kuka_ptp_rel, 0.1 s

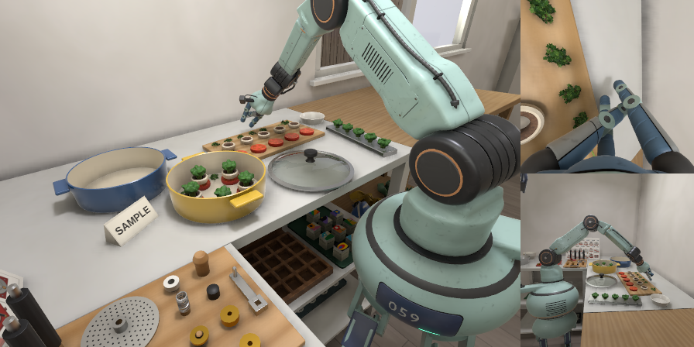R joints 120 49 85 70 29 -31, -329 -670 52, -1 -67 -74, -80 -44 40, 35, tips 0 34 130, 13 13 156, -23 8 157. Torso joints 154. Base. Camera 481 -28 395, -71 -52 -48, -57 82 -4

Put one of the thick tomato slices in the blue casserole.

PTP_REL {A1 1.05, A2 -0.92, A3 -0.49, A4 -7.98, A5 2.64, A6 5.89}
GRIP(32.6)
